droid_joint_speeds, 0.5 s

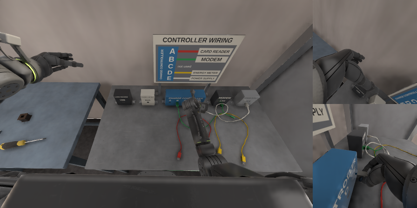R joints 13 2 -9 85 -41 -81 123, 551 -283 45, 58 -8 -81, -18 -98 -3, 5, tips 11 27 104, 13 50 105, 6 38 53, -8 36 47, -18 35 43. L joints -10 74 29 141 52 -64 121, 467 294 432, 62 -64 -45, -67 -73 11, 81, tips 13 10 103, 18 -89 104, 3 -89 105, -11 -90 102, -24 -88 86. Torso joints 825. Base. Camera 122 2 664, 57 1 -82, 2 -100 0

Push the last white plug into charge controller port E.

[0.03, -0.01, 0.00, -0.06, -0.01, 0.02, 0.02, 1.00, -0.004, 0.003, -0.002, 0.001, -0.004, -0.002, 0.000, 0.000, 0.000, 0.000, 0.000, 0.000, 0.000, 0.000, 0.000, 0.00, 0.00, 0.00, 0.00, 0.00, 0.00, 0.00, 0.00, 0.000, 0.000, 0.000, 0.000, 0.000, 0.000, 0.000, 0.000, 0.000, 0.000, 0.000, 0.000, 0.000, 0.000, 0.000, 0.000, 0.000, 0.000, 0.000]
